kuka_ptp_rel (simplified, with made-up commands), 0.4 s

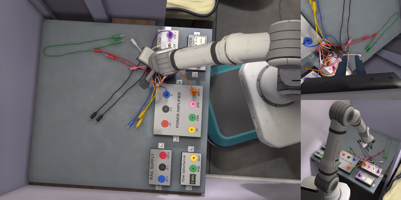R joints 21 18 125 -26 20 138, 501 -201 165, 24 -25 -94, 65 -67 35, 21. Torso joints 507. Base. Camera 551 51 1427, -2 -9 -100, -96 27 -1

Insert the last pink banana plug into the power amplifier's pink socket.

PTP_REL {A1 1.16, A2 3.79, A3 -6.59, A4 10.48, A5 8.06, A6 13.84}
